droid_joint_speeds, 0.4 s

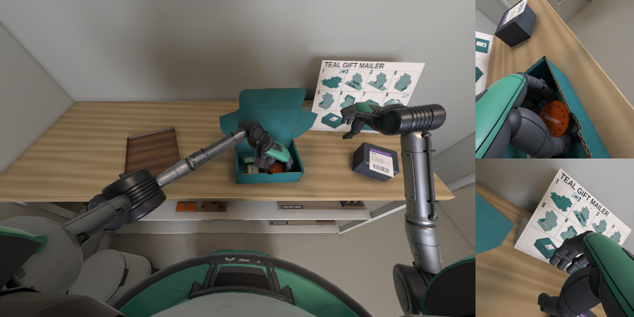R joints 10 26 7 122 14 -78 19, 509 -337 198, 26 -5 -97, 94 -21 26, 45, tips 15 17 124, 21 77 126, 5 77 125, -13 77 121, -28 79 109. L joints 46 8 -59 77 61 -64 -37, 438 -125 43, -1 -1 -100, -6 100 -1, 47, tips 15 -17 124, 21 -79 125, 4 -80 125, -12 -75 121, -28 -76 109. Torso joints 313. Base. Head 2 50. Camera 102 4 560, 60 3 -80, 4 -100 0

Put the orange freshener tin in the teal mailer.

[0.00, 0.00, 0.00, 0.00, 0.00, 0.00, 0.00, 0.54, 0.000, 0.000, 0.000, 0.000, 0.000, 0.000, 0.000, 0.000, 0.000, 0.000, 0.000, 0.000, 0.000, 0.000, 0.000, -0.01, 0.00, 0.00, -0.02, 0.00, 0.02, -0.02, 0.66, 0.000, 0.000, 0.000, 0.000, 0.000, 0.000, 0.000, 0.000, 0.000, 0.000, 0.000, 0.000, 0.000, 0.000, 0.000, 0.000, 0.000, 0.000, 0.000, 0.00, 0.00]
